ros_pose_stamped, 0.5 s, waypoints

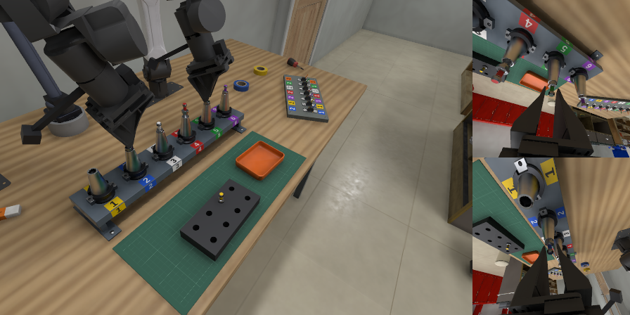R 330 -49 146, 8 41 -91, -98 21 1, 21. L 349 192 146, 41 13 -90, -31 95 0, 21. Camera 686 -269 472, -32 65 -69, 85 52 9
right_pose: {position: {x: 0.3300, y: -0.0491, z: 0.1458}, orientation: {x: -0.615, y: 0.759, z: 0.138, w: 0.166}}
right_gripper: {position: 0.0205}
left_pose: {position: {x: 0.3487, y: 0.1918, z: 0.1458}, orientation: {x: -0.152, y: 0.964, z: 0.034, w: 0.216}}
left_gripper: {position: 0.0205}

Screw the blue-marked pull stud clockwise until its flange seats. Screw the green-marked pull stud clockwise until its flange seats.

right_pose: {position: {x: 0.3330, y: -0.0485, z: 0.1450}, orientation: {x: -0.707, y: 0.672, z: 0.161, w: 0.149}}
right_gripper: {position: 0.0000}
left_pose: {position: {x: 0.3491, y: 0.1926, z: 0.1459}, orientation: {x: -0.278, y: 0.935, z: 0.066, w: 0.210}}
left_gripper: {position: 0.0000}
